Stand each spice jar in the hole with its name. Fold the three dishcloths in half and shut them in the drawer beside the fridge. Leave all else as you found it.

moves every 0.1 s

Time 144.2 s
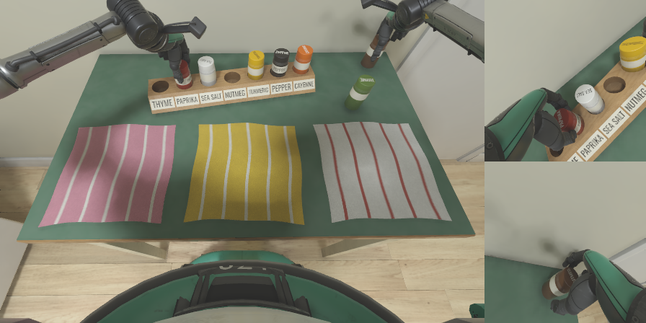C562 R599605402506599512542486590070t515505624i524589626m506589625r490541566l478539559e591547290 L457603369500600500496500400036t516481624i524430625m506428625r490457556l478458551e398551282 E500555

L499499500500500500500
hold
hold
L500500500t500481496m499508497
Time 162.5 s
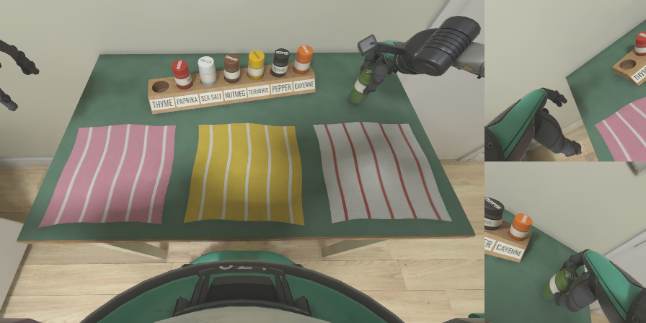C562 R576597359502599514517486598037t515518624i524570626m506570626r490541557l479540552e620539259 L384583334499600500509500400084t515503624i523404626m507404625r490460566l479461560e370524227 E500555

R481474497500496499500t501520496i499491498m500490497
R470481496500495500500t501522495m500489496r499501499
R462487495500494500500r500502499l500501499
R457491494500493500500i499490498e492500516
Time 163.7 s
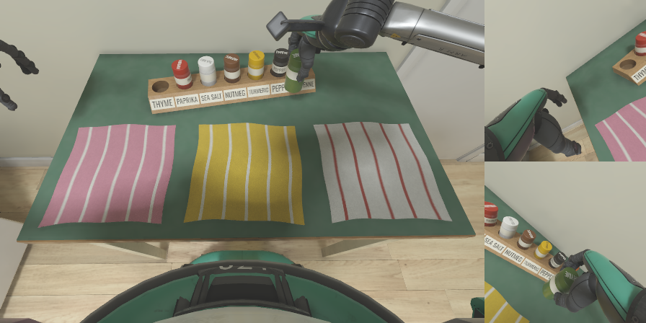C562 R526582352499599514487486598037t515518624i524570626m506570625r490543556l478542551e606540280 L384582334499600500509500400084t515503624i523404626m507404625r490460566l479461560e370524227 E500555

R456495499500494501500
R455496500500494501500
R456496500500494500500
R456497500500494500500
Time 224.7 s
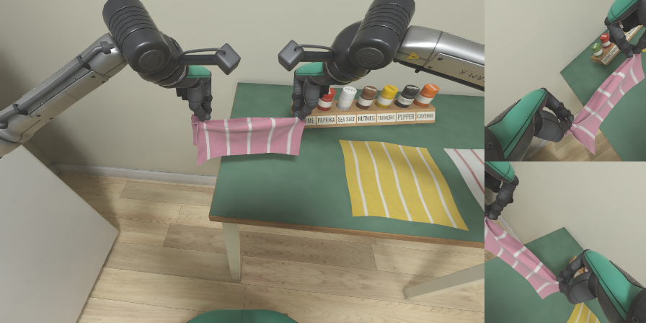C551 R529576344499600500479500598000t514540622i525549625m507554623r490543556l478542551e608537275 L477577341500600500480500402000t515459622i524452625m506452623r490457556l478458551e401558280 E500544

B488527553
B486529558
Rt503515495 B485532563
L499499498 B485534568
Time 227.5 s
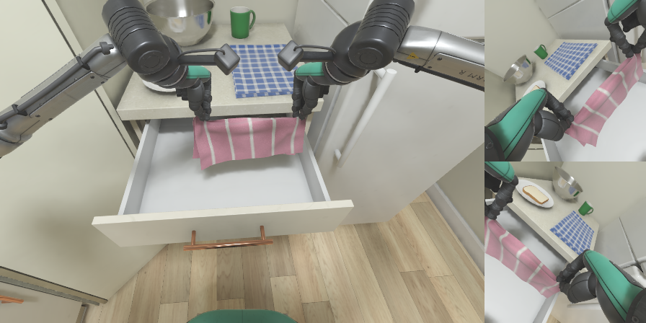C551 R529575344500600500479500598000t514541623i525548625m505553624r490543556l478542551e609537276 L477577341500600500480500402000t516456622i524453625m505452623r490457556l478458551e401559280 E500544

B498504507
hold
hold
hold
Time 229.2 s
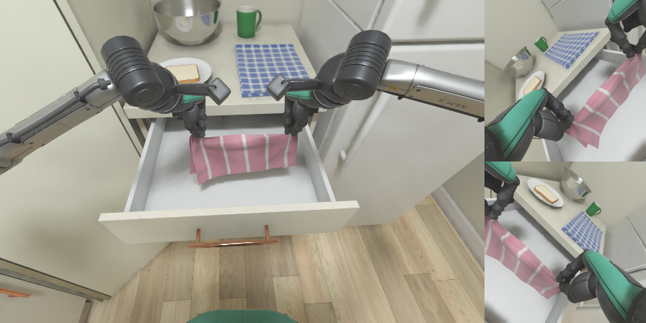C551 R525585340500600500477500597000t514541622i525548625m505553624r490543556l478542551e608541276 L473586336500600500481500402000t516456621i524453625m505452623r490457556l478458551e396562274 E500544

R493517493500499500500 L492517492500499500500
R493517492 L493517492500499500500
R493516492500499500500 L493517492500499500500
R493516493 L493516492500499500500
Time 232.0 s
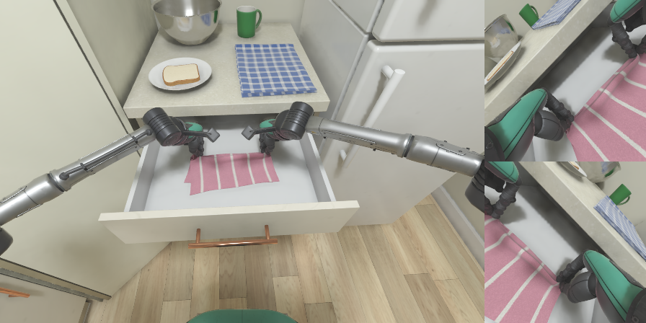C551 R516627364500600499474501596000t514541622i525548625m505553624r490543556l478542551e587558287 L464629359500600499485499401000t516456621i524453625m505452623r490457556l478458551e403573272 E500544

R499510514 L499509515
R499508513 L499508513
R500506510 L499506510
R500504507 L499505507
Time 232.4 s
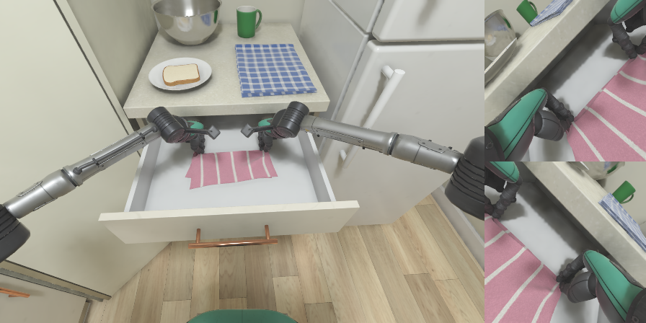C551 R516631369500600500474500596000t514541622i525548625m505553624r490543556l478542551e582559289 L464632365500600500485500401000t516456621i523453625m505452623r490457556l478458551e407574275 E500544

R500503504 L500503504
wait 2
L499503500
hold
R500500501 L499501501
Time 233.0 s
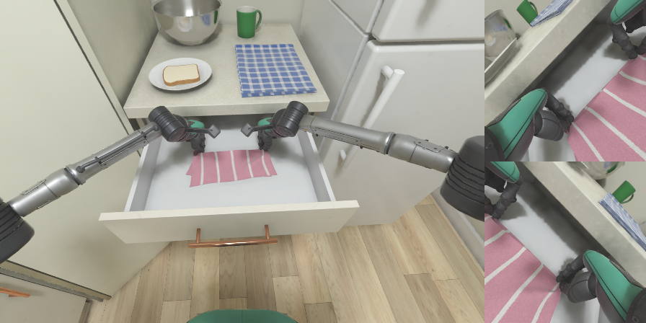C551 R516631371500600500474500596000t514541622i525548625m505554624r490543556l478542551e581559289 L464632366500600500485500401000t516456621i523454624m505452623r490457556l478458551e408574276 E500544

R500499502500499500500 L499500501500499500500
R500497503 L498498502
R500495503 L498496502
R500495502 L498496502e499495503
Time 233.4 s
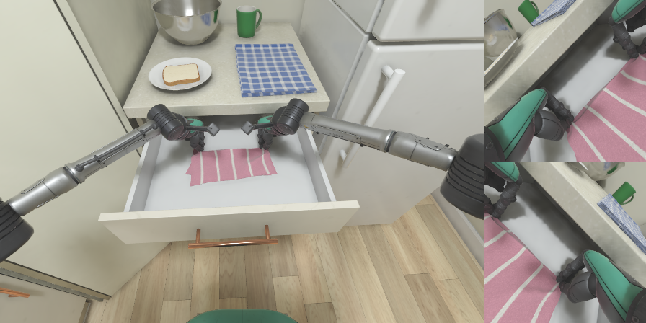C551 R515630371500600500473500596000t514541622i525548625m505554624r490543556l478542551e581559289 L463631367500600500485500401000t516456621i524453625m505452623r490457556l478458551e408573275 E500544

R500495501 L499496501500499501500
L500497501
hold
R500500500
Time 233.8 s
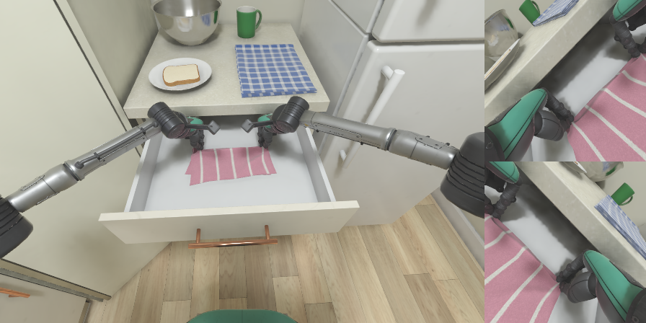C551 R515629372500600500473500596000t514541622i525548625m505554624r490543556l478542551e581558290 L463631367499600500486500401000t516456621i524453625m505452623r490457556l478458551e408572276 E500544

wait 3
L499500499
hold
hold
L500499500
hold
hold
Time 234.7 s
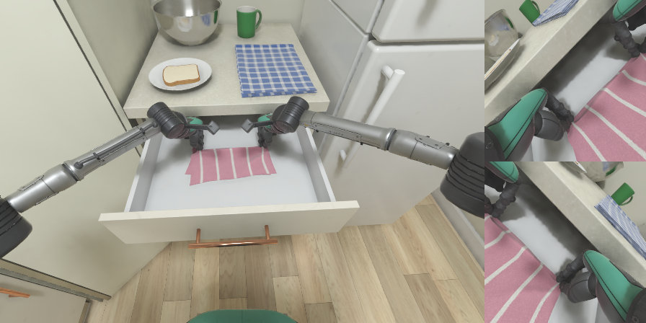C551 R515629372500600500473500596000t514541622i525548625m505554624r490543556l478542551e581558290 L463631367499600500486500401000t516456621i524453625m505452623r490457556l478458551e408572276 E500544

Lt504472485i493517491
Rt503506498i498498499m501500499r500499502l500499501 Lt502483492i497508496m500505496r500501502l500501501
Rt502491501i500513502m501512501r500499503l501498505 Lt500505501i500490501m501488501r500501503l500501503
Rt501480502i500522501m501519501r500498508 Lt499523503i500476501m501481501r500502508l501503506
Rt502477502i500524499m500518501r500498507l501498507 Lt498528504i500477501m501475502r500501505l501502507
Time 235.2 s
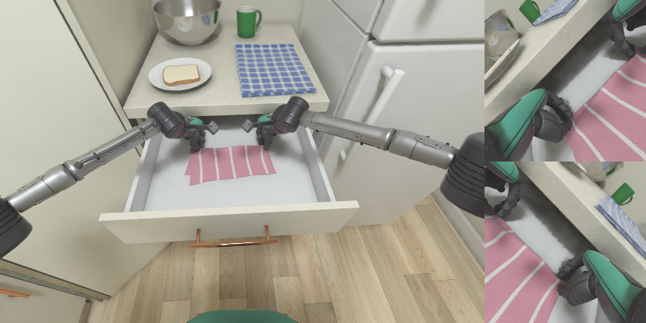C551 R515629372500600500473500596012t515534623i524558626m506563625r490542560l479540555e581558290 L463631367499600500486500401002t516460622i524444625m506442624r490459560l478460554e408572276 E500544

Rt500484501 Lt499524502i499483499m500481501
Rt500494500i499507499r500499503l500500503 Lt500509500i499492499m500491500r500500502
Lt500501499m500499500r500500502
Lr500500502
Lt500499500r500500502
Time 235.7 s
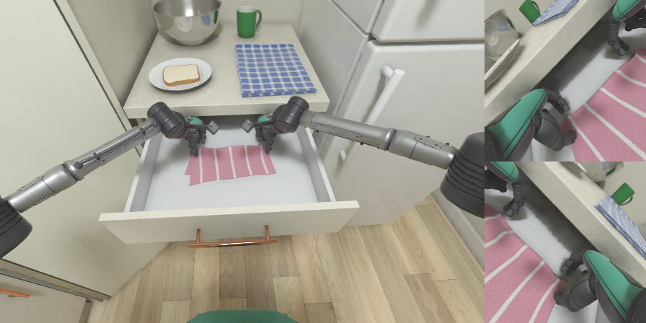C551 R515629372500600500473500596040t515519624i523574625m506574625r490540566l479539560e581558290 L463631367499600500486500401040t515481624i523426625m506426625r490459565l479461559e408572276 E500544

hold
hold
R501494500 L499495499
R502489499500500499500 L498489499500501500500
R503483499 L497482500
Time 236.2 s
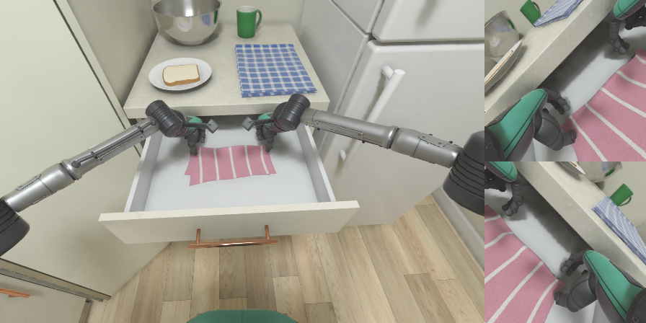C551 R516627372500600500473500596040t515519624i523574625m506574625r490540566l479539560e582557290 L462628367499600500486500401040t515481624i523426625m506426625r490460566l479461559e407572276 E500544

R504478500 L497478499
R504473500 L496473499501500499500
R504469499 L496469499
R502467497m500504500 L497468497m500495500
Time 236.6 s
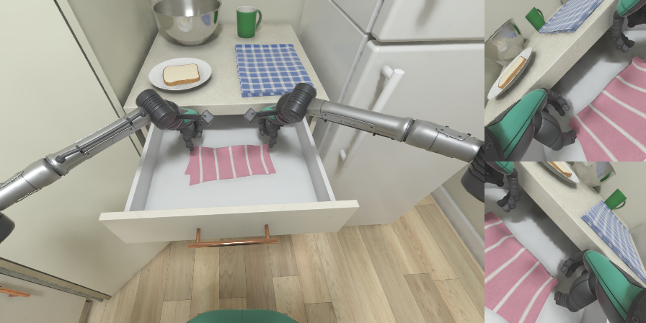C551 R517618370501600500473500596037t515519624i523574625m506569625r490540566l479539560e586554289 L461620365500600500485500401037t515481624i523426625m507431625r490460566l479461559e403569275 E500544

R502468495m500507501 L499468494m500493501
R501472493m500509501 L499472492m499491501
R501480491m500507501 L500480490m499493501
R500485491m500501500 L500485491m500499500
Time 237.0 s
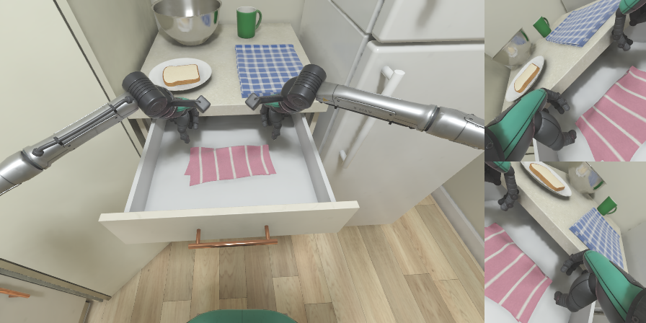C551 R518607366501600500473500596041t515519624i523574625m506576626r490540566l479539560e591549288 L461608361500600501485501401041t515481624i523426625m506424625r490460566l479461559e399566274 E500544

R500489493m500498500 L500489493m500502500
R500493496 L500494496
Lm500502500
hold
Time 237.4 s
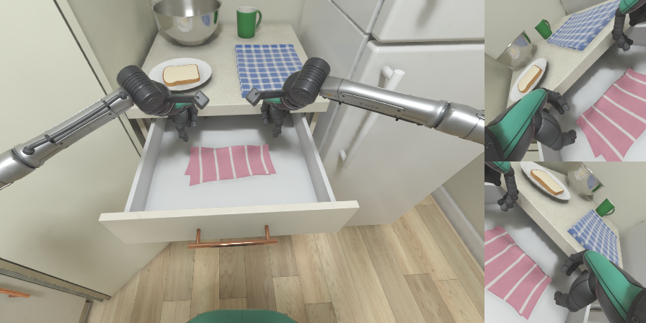C551 R518604364501600500473500596040t515519624i523574625m506575626r490540566l479539560e592548287 L461605359500600501485501401040t515481624i523426625m506425625r490460566l479461559e398565274 E500544

hold
L500499500
hold
R499500500
R499500500
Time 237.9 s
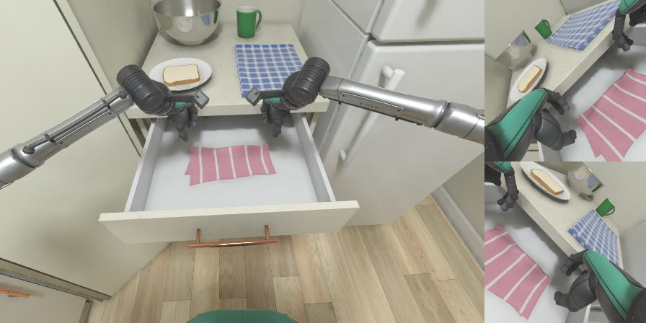C551 R518604364501600500473500596040t515519624i523574625m506574626r490540566l479539560e592548287 L461605359500600500485500401040t515481624i523426625m506426625r490460566l479461559e398565274 E500544

hold
hold
R503497497t500502500m500499499 L500501498500498500500t500495500i500504500m500505500e498497500
R506495494t501508499i500497500m500496499r500500499l500500499 L499502495500494500500
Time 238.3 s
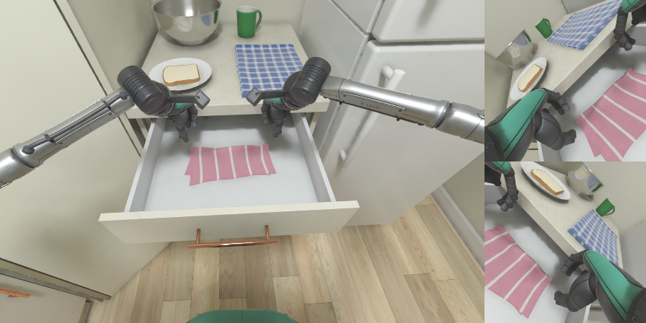C551 R519603364501600500473500596039t515520624i523574625m506574625r490540566l479539560e592548287 L461606359500600500488500401036t515479624i523428625m506428625r490460566l479461559e398565274 E500544

R509492492t500502500i500500501m500499500r500501500l500499500 L498504493500491500500
R512491489t500508499i500496500m500496500r500501499l500500499 L499506491500489500500t500497499i500501500m500502499
R514489488t499497501i500499500m500500501r500500501l500500501 L499506489500487500500t501488497i500505499m500506498r500500498l500499499
R515488487 L498507488500485500500t499500500i500499500m500501500r500501500l500500501
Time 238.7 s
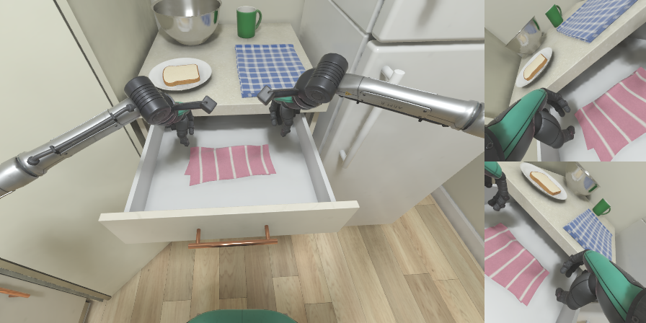C551 R524599359500600500473500596031t515525624i523571625m506571625r490540566l478539559e598546284 L460608355500600501506501400023t516471623i523432624m506433624r490460565l479461559e398567273 E500544

R515488486i500501500m500501500 L498507488499485500500t500493499i500503500m500504499r500500499l500500499
R515488486500500500500 L498507488499485500500t499506502i500499501m500497501r500500501l500500501
R515488487 L498508489500485500500
R515488487 L498508489500485500500
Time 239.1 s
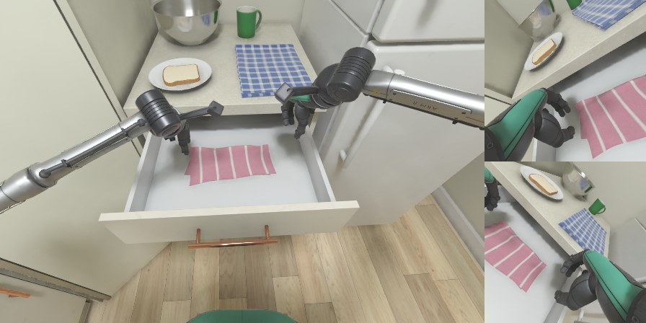C551 R531594353500600501473499596035t514521625i523572625m506572625r490540566l478539560e605544278 L459612350501600500529500404028t515474624i524431625m506432625r490460566l478461560e399570272 E500544

R515488487 L498508488499485500500
R516488486 L498508488500485501500
R516488486 L498512488500485501500
R515488487 L499516488499485500500
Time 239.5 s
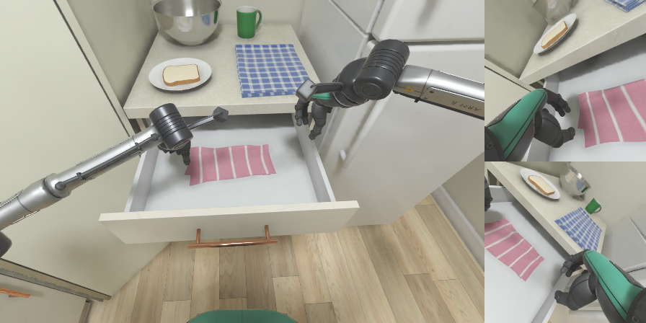C551 R538589347500600501473499596035t514521625i523572625m506572625r490540566l478539560e611541271 L458616345500600500550500413029t515475624i523431625m506431625r490460566l478461560e402574271 E500544

R513489488 L500518489499486500500e507508499
R512490489 L500519490500488500500
R510492492 L500515492500491500500
R507495494 L500511494500494500500
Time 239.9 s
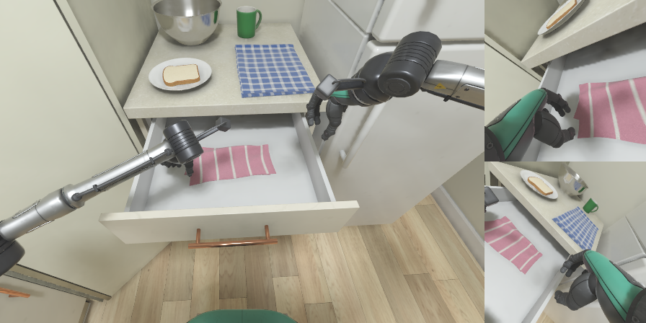C551 R542585343500600501473500596035t514521625i523572625m506572625r490540566l478539560e616539266 L458624341501600500563500423029t515475624i523431625m506431625r490460566l478461560e405577270 E500544

R503497497500501501500 L500506497500496501500
R501499499
R500500500500500500500
hold
hold
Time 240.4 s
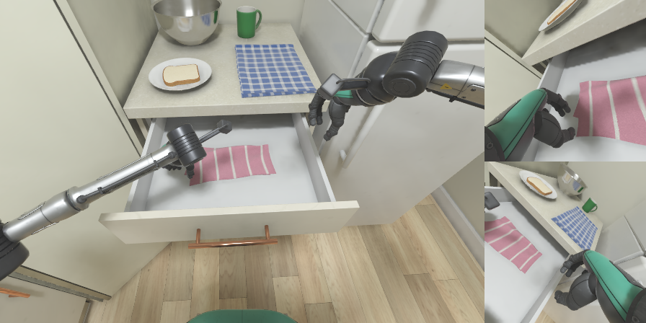C551 R543585343500600501473499596035t514521625i523572625m506572625r490540566l478539560e617539264 L458625340500600500565500424029t515475624i523431625m506431625r490460566l478461560e406578270 E500544

L500501500
L500504500
L499506499
L499507499
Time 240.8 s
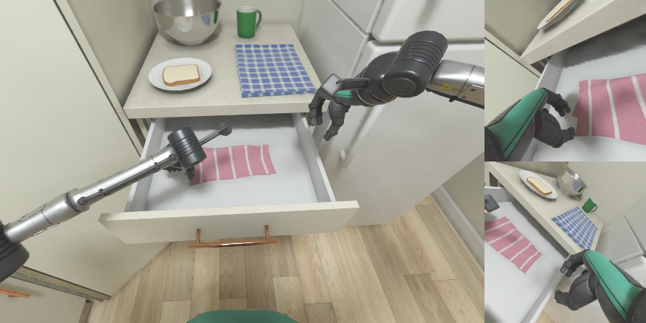C551 R543585343500600501473499596035t514521625i523572625m506572625r490540566l478539560e616539264 L458627340500600500565500424029t515475624i523431625m506431625r490460566l478461560e406579269 E500544

L499509500
L500510500
L500509499
L499507499
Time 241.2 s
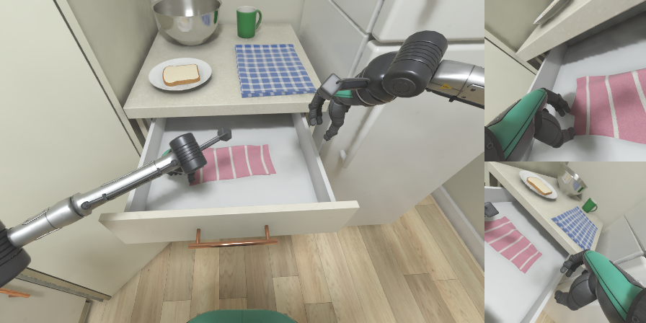C551 R543585343500600501473499596035t514521625i523572625m506572625r490540566l478539560e616539264 L458631340500600500565500424029t515475624i523431625m506431625r490460566l478461560e407580269 E500544

L499506500
L500504500
L500502500
hold
